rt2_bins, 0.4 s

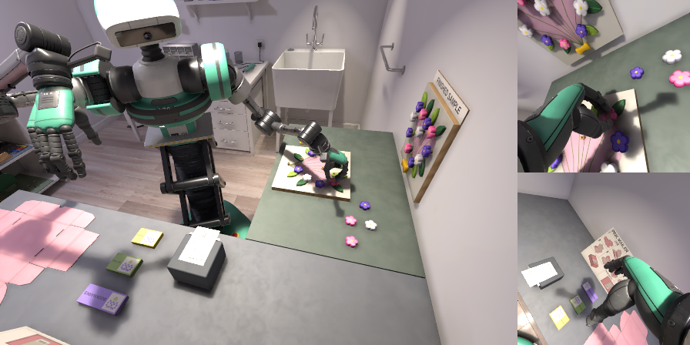R 487 -97 390, 0 0 -100, 100 0 0, 96, tips 15 -12 123, 21 106 124, 4 106 125, -13 107 122, -28 104 102. L 355 560 53, 0 -2 -100, -7 -100 2, 15, tips 15 -31 125, 24 -60 125, 6 -63 125, -10 -40 66, -21 -39 60. Base. Camera 961 199 667, -75 10 -65, 19 98 -7

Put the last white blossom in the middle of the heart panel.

0 128 128 128 128 128 128 0 128 128 128 128 128 128 128 128 128 128 128 128 128 128 128 142 131 145 128 128 117 138 128 136 128 128 119 128 128 119 128 128 128 128 128 128 128 128 128 128
